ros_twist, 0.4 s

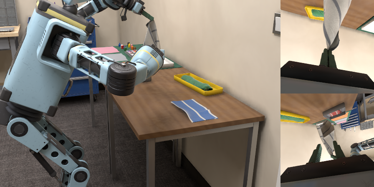R 485 -111 1019, 29 93 -25, -95 30 1, 38. L 557 103 1173, 82 -1 -57, 1 100 0, 2. Base. Camera -32 -1584 1381, 28 90 -34, 95 -30 -1

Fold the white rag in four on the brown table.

right_twist: {linear: {x: 0.025, y: 0.006, z: -0.006}, angular: {x: 0.00, y: 0.00, z: 0.22}}
right_gripper: {position: 0.038}
left_twist: {linear: {x: -0.015, y: 0.008, z: 0.000}, angular: {x: 0.01, y: 0.02, z: -0.33}}
left_gripper: {position: 0.000}
cmd_vel: {linear: {x: 0.000, y: 0.000}, angular: {z: 0.000}}
